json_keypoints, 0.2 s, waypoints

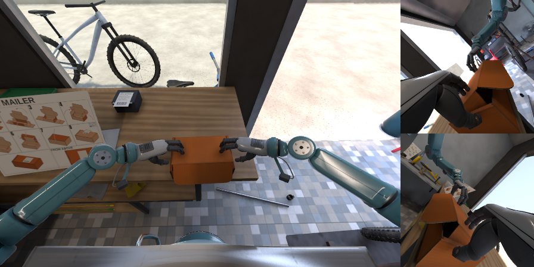R 415 -113 102, 16 46 -88, 30 82 48, 57, tips 16 11 124, 21 84 125, 4 83 126. L 406 100 102, 20 -44 -87, -37 79 -49, 57, tips 15 -11 124, 21 -84 125, 5 -83 125. Base. Head 0 52. Camera 130 0 595, 62 0 -79, 0 -100 0
{"right": {"points": [395.7, -167.3, 207.3, 403.8, -144.3, 83.6, 426.7, -80.9, 120.9], "thumb": [15.7, 11.3, 124.2], "index": [21.1, 83.8, 125.4], "middle": [3.9, 83.1, 125.6]}, "left": {"points": [381.2, 153.5, 207.1, 391.4, 131.1, 83.4, 420.2, 69.9, 121.1], "thumb": [14.8, -10.9, 124.0], "index": [21.5, -84.0, 125.4], "middle": [4.5, -82.6, 125.2]}, "base": [0.0, 0.0, 0.000], "head": [0.001, 0.907]}

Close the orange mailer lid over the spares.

{"right": {"points": [395.7, -166.6, 227.6, 403.7, -143.9, 104.1, 426.8, -81.3, 140.5], "thumb": [15.5, 11.1, 124.2], "index": [21.8, 80.1, 125.4], "middle": [4.0, 83.3, 125.7]}, "left": {"points": [381.2, 152.5, 237.6, 388.9, 136.0, 110.8, 422.6, 64.9, 153.8], "thumb": [14.8, -2.3, 124.0], "index": [20.6, -91.7, 125.2], "middle": [4.5, -91.1, 125.2]}, "base": [0.0, -0.3, 0.000]}
